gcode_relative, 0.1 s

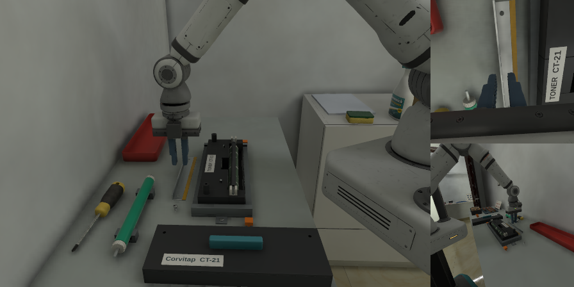R 358 478 50, -1 0 -100, -46 -89 0, 16. Base. Camera -323 661 422, 84 -35 -43, -39 -92 -2

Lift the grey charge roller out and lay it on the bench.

G91 G1 X-10.7 Y-19.4 Z9.1 A0.0 B0.0 C0.0 S23.9
